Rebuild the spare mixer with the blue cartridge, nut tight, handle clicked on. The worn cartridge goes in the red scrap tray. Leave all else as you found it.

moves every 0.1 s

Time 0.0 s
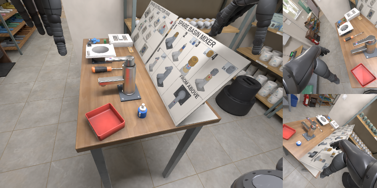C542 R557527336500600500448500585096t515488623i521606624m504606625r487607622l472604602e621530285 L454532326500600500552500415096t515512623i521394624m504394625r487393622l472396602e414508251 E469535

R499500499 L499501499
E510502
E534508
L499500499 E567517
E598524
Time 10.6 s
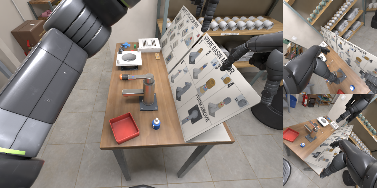C547 R556552309500600500471500596096t515488623i523606624m506606625r490540566l479539560e628536252 L539532348500600500478500402096t515512623i523394624m506394625r490460566l479461560e467527320 E513546

hold
hold
R499500500
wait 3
R498501499
hold
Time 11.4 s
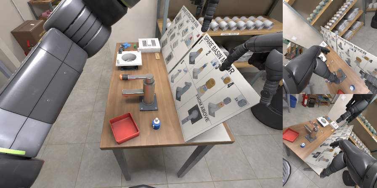C547 R556552309500600500471500596096t515488623i523606624m506606625r490540566l479539560e628535252 L538532348500600500478500402096t515512623i523394624m506394625r490460566l479461560e467527320 E513546

hold
R497501501i501498501 L497501501
R491504508500501499500t500506501i501491501m500494500 L490500506e489498502
R483508517500502499500t500511501i500486501m500488500 L480500514e479495504
R472512528499504500500t500511501i500488500m500488500 L468499523e466490504
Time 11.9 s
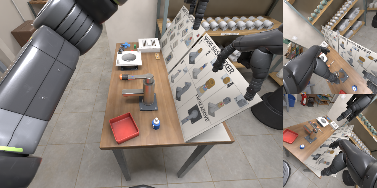C547 R551555314500600500474500596085t515496624i524594626m506598625r490540566l479539560e625535258 L533532353499600500478500402096t515512623i523394624m506394625r490460566l479461560e462526322 E513546

R464515537500506500500t500512500i500490500m500488500 L460499529e457486502
R460518541500508499500t500512500i500496500m500488500 L454498533e453486499
R459519542501511500500t500506500i500495500m500495500 L452498535e458493499
R460520542501513500500t500506500i500496500m500495500 L452497535
R461521542501514500500t500505500i500498500r500500499 L454498534
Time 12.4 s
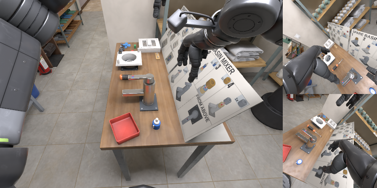C547 R530564336500600499492501600062t515508624i524585626m506586625r490540566l479539560e607532281 L508531371500600499478499402096t515512623i523394624m506394625r490460566l479461560e441522321 E513546

R461522541501514500500t501517499i499494500m500492499r500500497l500500498 L456499533501499500500
R461524541501514500500t500503500i500498500m500498500r500500499l500500499 L458498530
R462527540501512500500t500497500i500499500m501500500r500500501e451507527 L466498523
R465530537501509500500l500500501e453509522 L477499515
R474536528501506500500 L490500507500500500500
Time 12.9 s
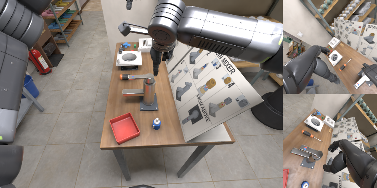C547 R510579357501600499513501599057t515511624i523583626m507583625r490540566l479539559e580535297 L491530384500600500479500402096t515512623i523394624m506394625r490460566l479461560e432524321 E513546

R483540519501504500500i500501500m500501500 L498500501
R492535509
R498528501
R501516499
hold
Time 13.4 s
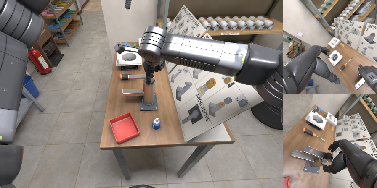C547 R506593361501600499515501599059t515510624i524584626m507584625r490540566l478539560e573544300 L490530384500600500479500402096t515512623i523394624m506394625r490460566l479461560e432524321 E513546

R501500499
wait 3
L500500498
R501500498 L501500497
hold
R501500499
hold
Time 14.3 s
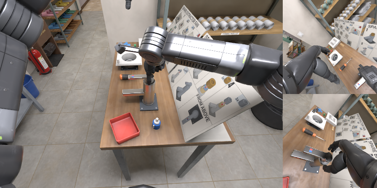C547 R507593361501600499515501599059t515510624i524584626m507584625r490540566l478539560e574544300 L491530383500600500479500402096t515512623i523394624m506394625r490460566l479461560e431524321 E513546

hold
Rt500506500i500495500m500495500 Lt500495501i501509501m500506500
R500501498t500512500i500489500m500489500 Lt500489501i501514501m500511500
Rt500512500i500488500m500488500 Lt500489501m500512500
R500501499t500511500i500488500m500488500 Lt500494500i500505500m500505500
R500501499t500510500i500487500m500488500 Lt500495500i500502500m500505500
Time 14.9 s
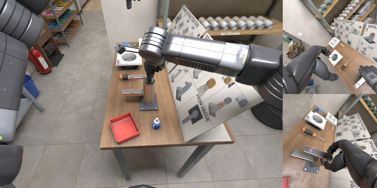C547 R507593361501600499515501599038t515520624i524573626m507573625r490540566l478539560e574544300 L491530383500600500479500402080t515502624i524408625m506405625r490460566l479461560e431524321 E513546

R499501499t500497500i500488500m500488500 L500500499t500495501i500503500m500502500
Rt501509498i499495499m500498499r500500499l501500499 Lt500486501i499507500m500507500r500500498l500499498
R499502499t503526492i498490495m499493495r500500497l501500498 Lt500498500i500501500m500501500r500500499l500499500
R499503497t504541484i497484493m499488492l501500497 Lt500502499i500498500m500501500r500500501
R499501498t505540484i498483493m499486493r500500497 Lr500500501l500500501
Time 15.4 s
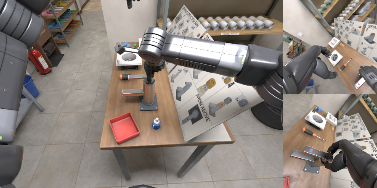C547 R506593361501600499515500599029t514523624i523568625m506566624r490540564l479539558e574545300 L490530384500600500479500402069t515494625i524411625m506409625r490460565l478460559e431524321 E513546

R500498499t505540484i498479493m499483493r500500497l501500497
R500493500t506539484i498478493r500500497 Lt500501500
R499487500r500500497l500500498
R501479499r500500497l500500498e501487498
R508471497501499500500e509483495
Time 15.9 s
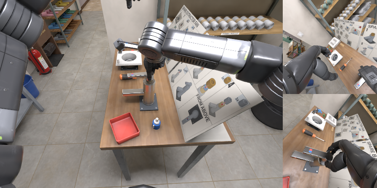C547 R506589361500600499515500599026t514525624i526569626m505564624r490540560l479540554e574542300 L490530384500600500479500402073t515498624i524410625m506409625r490460566l478461560e431524321 E513546

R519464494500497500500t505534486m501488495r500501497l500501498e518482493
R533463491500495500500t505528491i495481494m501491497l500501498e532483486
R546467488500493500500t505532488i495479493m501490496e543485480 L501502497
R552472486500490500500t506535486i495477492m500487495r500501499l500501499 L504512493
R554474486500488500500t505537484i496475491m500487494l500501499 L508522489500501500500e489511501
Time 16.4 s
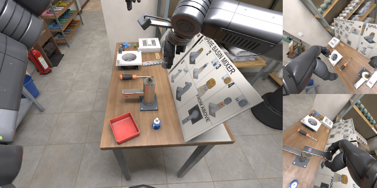C547 R523572357501600500506500600026t515525624i525569626m505564624r490540557l479541552e592534291 L491531383500600500479500402073t515498624i524409625m506409625r490460566l478461560e430526321 E513546

R554477486499486500500r500502499 L511536483500502500500
R555478486499485501500 L513547478500502500500
R555480486500486500500 L515553476500504500500
R555481486500488500500e533504467 L516554476500505500500
R554482486499491500500e528500467 L515556476499505500500
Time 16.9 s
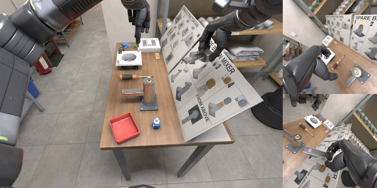C547 R556559350500600500479500598026t514525624i526569626m505564624r490542556l478542551e615536274 L498557372500600501473500404073t515498624i524409625m506409625r490460566l478461560e423539323 E513546

R550484487499494500500 L514555477500506499500
R539487489500496500500 L513556479500505499500e492526500
R526491492500497500500t507537484i495475490r499501500 L511557481499504500500
R513495496 L508558486499503500500
R504499499 L505556490
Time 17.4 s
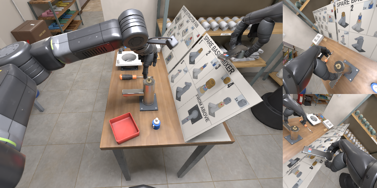C547 R574553345500600500471500596026t514525624i526569626m505564624r490543556l478542551e622537264 L505588362500600500465500406073t515498624i524409625m506409625r490460566l478461560e420554324 E513546

L502545495500501500500
L500531498
L500516499
hold
Ri494474490
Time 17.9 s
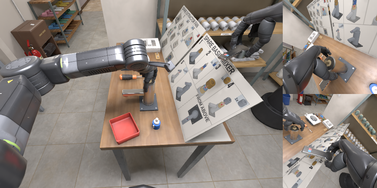C547 R574553345500600500471500596026t515525624i526569626m505564624r490543556l478542551e622537264 L506602361500600500464500407073t515498624i524409625m506409625r490460566l478461560e419562323 E513546

hold
hold
hold
R499500499 L499500500
R498500499
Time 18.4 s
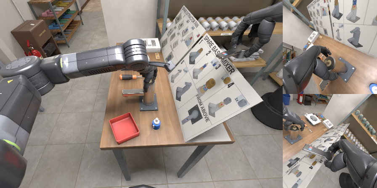C547 R574553345500600500471500596026t516525624i524569626m505563624r490543556l478542551e622537264 L506602361500600500464500407073t515498624i524409625m506409625r490460566l478461560e419562323 E513546

hold
Rt504537485m501488495
hold
hold
Lt500494500i500506500m500506500
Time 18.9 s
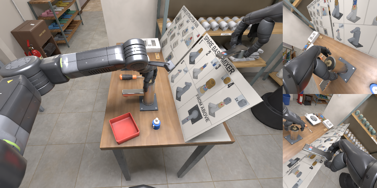C547 R574553345500600500471500596026t517525624i524569626m505563624r490543556l478542551e622537264 L506602361500600500464500407073t515498624i524409625m506409625r490460566l478461560e419562323 E513546

L499500499t500488500i500511500m500511500
Lt500488500i500512500m500512500
L499500499t500488500i500512500m500512500
L499500499t500501500i500501500m501500500
L499500499t500495500i500501500m500501499r500500499l501500499
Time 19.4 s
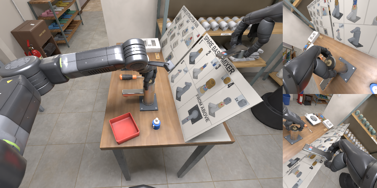C547 R574553345500600500471500596026t517525624i524569626m505563624r490543556l478542551e622537264 L506602361500600500464500407050t515487625i524422626m506422626r490460566l478461560e419562323 E513546

Rt503537485m501489495 Lt501486498i499504499m500504498r500500497l501500497
L499498499t501478497i499509499m500509498
L499489499t501481497m500509498r500500497
L499477499t501478496i499513498m500513497r500500497l501500498e501484502
L499465499l501500498
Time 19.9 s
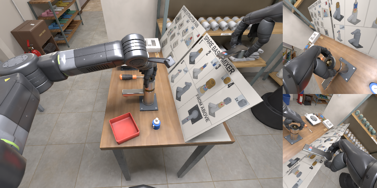C547 R574553345500600500471500596026t516525624i524569626m506563624r490543556l478542551e622537264 L506598361500600500464500407049t515485624i524422625m506421625r490460563l479460557e419559323 E513546

L500458500r500500497l501500498
L502464506500501500500m500512498r500500497l500500498
Rt502537485 L504477513500503500500
L507496525500505500500r500499497l500500498
L510513534500507500500
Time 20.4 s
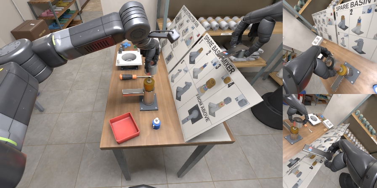C547 R574553345500600500471500596026t516525624i524569626m506563624r490543556l478542551e622537264 L507582367500600500461500408048t515485624i524423625m506422625r490460558l479460553e423552324 E513546

L512528538500512500500
L512537539501516500500i498511498r499499499l500499499
L510543536501517499500e516520502
L509547531501517499500e517520501
L507551524501515499500r500498499l500499499
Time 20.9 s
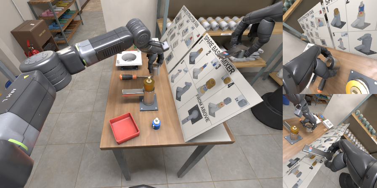C547 R574553345500600500471500596026t515525624i524569626m506564624r490543556l478542551e622537264 L513601387500600499437499422048t515485624i523423625m506422625r490459557l478459552e432561326 E513546

L505554518501512500500
L503551511501507500500
L501545504501504499500
L500532500
L499521499
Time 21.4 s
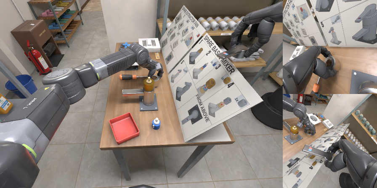C547 R574553345500600500471500596026t515525624i524569626m506564624r490543556l478542551e622537264 L515624392500600499428499431048t515485624i523423625m506422625r490457556l478459551e439573324 E513546

L500510499
hold
hold
hold
Rt502537485m500489496 L499501499t500489499i500506500m500506499
Lt500501500i500501500m500501500
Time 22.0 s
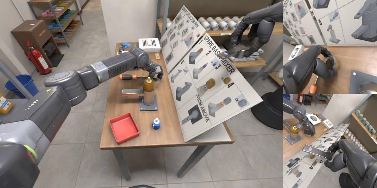C547 R574553345500600500471500596026t515525624i524569626m506564624r490543556l478542551e622537264 L515628393500600500428500431048t515485624i524423625m506422625r490457556l478459551e439575324 E513546

Li500499500m500499500
Lt500501500i500498500m500498500
Lt500501500i500497500m500497500
L499498499t500502500i500497500m500497500
L499488499t500507500i500492500m500492500r500500503l500501501
